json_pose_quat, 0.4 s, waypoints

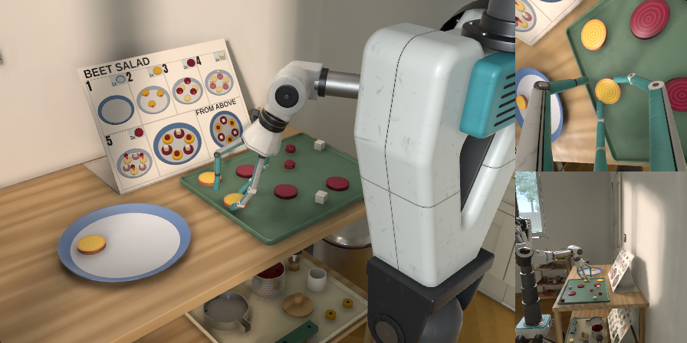R 582 -160 27, 34 25 -91, -74 -53 -42, 57, tips 0 -34 199, 32 16 200, -32 16 200. Base. Camera -251 497 686, 65 -58 -49, -65 -76 2
{"arm": {"position": [0.582, -0.160, 0.027], "rotation": [0.190, -0.870, 0.444, -0.096], "gripper": 0.057, "thumb": [0.000, -0.034, 0.199], "index": [0.032, 0.016, 0.200], "middle": [-0.032, 0.016, 0.200]}, "base": [0.000, 0.000, 0.000]}

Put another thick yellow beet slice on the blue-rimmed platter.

{"arm": {"position": [0.582, -0.160, 0.057], "gripper": 0.044, "index": [0.027, 0.018, 0.199], "middle": [-0.027, 0.019, 0.199]}}
